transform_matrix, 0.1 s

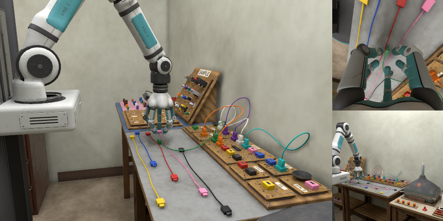R 468 129 66, -2 1 -100, 88 -47 -2, 44, tips 0 -30 146, 28 -9 146, 18 24 146, -17 24 146, -29 -10 147. Base. Camera 237 -888 373, 24 95 -22, 97 -24 0
matrix: 0.473 0.881 -0.015 0.468 0.881 -0.473 0.008 0.129 0.000 -0.018 -1.000 0.066; gripper: 0.044; thumb: 0.000 -0.030 0.146; index: 0.028 -0.009 0.146; middle: 0.018 0.024 0.146; ring: -0.017 0.024 0.146; little: -0.029 -0.010 0.147
base: 0.000 0.000 0.000

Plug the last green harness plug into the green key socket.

matrix: 0.734 0.679 -0.013 0.467 0.679 -0.734 0.012 0.128 -0.001 -0.017 -1.000 0.066; ring: -0.017 0.025 0.146
